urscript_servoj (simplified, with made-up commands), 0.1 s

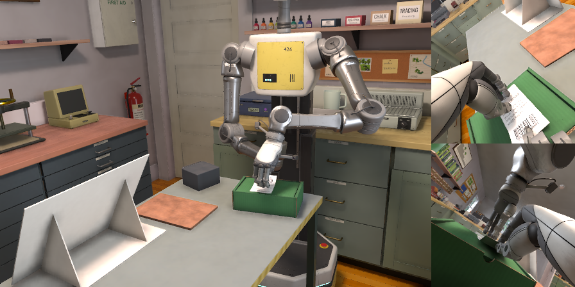R joints 11 4 -57 82 -85 -57 98, 563 71 101, 82 2 -57, 57 1 82, 0, tips 17 43 133, 18 54 135, 7 48 68, -11 46 60. L joints 45 35 -59 104 32 -76 66, 639 82 108, -15 -7 -99, -98 12 14, 12, tips 16 -37 135, 25 -64 135, 6 -65 135, -12 -66 131. Torso joints 836. Base. Camera 1818 475 637, -86 -42 -30, -42 91 -5
right: servoj([0.1854, 0.0679, -0.9954, 1.4356, -1.4895, -1.0031, 1.7138])
right: rq_move(255)
right: set_thumb([0.017, 0.043, 0.133])
right: set_index([0.018, 0.054, 0.135])
right: set_middle([0.007, 0.048, 0.068])
right: set_ring([-0.011, 0.046, 0.060])
left: servoj([0.7845, 0.6107, -1.0338, 1.8164, 0.5659, -1.3308, 1.1465])
left: rq_move(226)
left: set_thumb([0.016, -0.037, 0.135])
left: set_index([0.025, -0.064, 0.135])
left: set_middle([0.006, -0.065, 0.135])
left: set_ring([-0.012, -0.066, 0.131])
set_torso([0.836])
set_base([0.000, 0.000, 0.0000])

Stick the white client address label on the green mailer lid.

right: servoj([0.1848, 0.0683, -0.9954, 1.4369, -1.4890, -1.0027, 1.7129])
right: set_thumb([0.015, 0.053, 0.130])
right: set_index([0.020, 0.043, 0.130])
right: set_middle([0.007, 0.048, 0.069])
right: set_ring([-0.011, 0.046, 0.061])
left: servoj([0.7625, 0.5961, -1.0464, 1.7851, 0.5354, -1.2963, 1.1435])
left: set_thumb([0.017, -0.036, 0.135])
left: set_index([0.025, -0.064, 0.136])
left: set_middle([0.006, -0.065, 0.136])
set_base([0.000, 0.000, -0.0002])
